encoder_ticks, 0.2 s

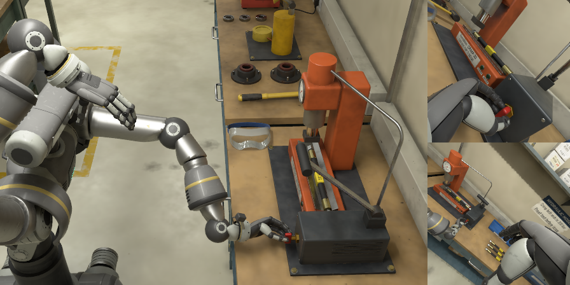R joints 26 138 55 92 -48 100 -140, 377 -210 595, 0 0 -100, 100 0 0, 81, tips 13 -10 103, 18 89 104, 3 90 105, -11 90 102, -24 88 86. L joints 106 -2 -127 69 -164 71 33, 796 -64 62, 85 -48 -20, -46 -87 14, 13, tips 13 -27 104, 17 -52 105, 2 -54 105, -10 -53 102, -23 -52 92. Torso joints 198. Camera 568 -963 1146, 2 78 -63, 100 -3 -1
2343,3622,2674,3093,1497,3182,457,81,13,-10,103,18,89,104,3,90,105,-11,90,102,-24,88,86,3257,2029,603,2838,183,2855,2419,13,13,-27,104,17,-52,105,2,-54,105,-10,-53,102,-23,-52,92,198

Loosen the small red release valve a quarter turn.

2343,3622,2675,3093,1497,3182,457,81,13,-10,103,18,89,104,3,90,105,-11,90,102,-24,88,86,3259,2031,602,2842,182,2856,2420,15,13,-27,104,17,-54,105,2,-54,104,-10,-54,102,-23,-54,92,198
